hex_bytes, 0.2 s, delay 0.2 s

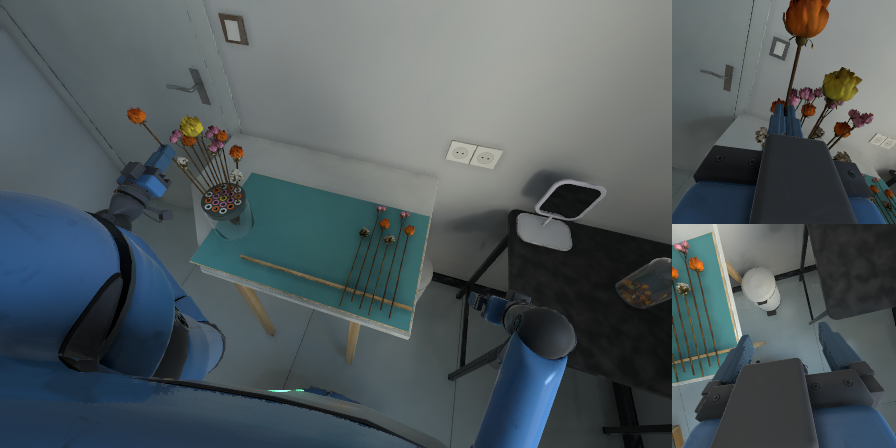R 364 655 242, 20 85 49, 93 0 -38, 94. L -420 489 576, 24 -8 97, 95 -16 -25, 4. Base. Head 22 54. Camera 833, 0 81 59, 100 0 0

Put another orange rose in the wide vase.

8008008008008008000006678007FC800800800FFF800800800800800
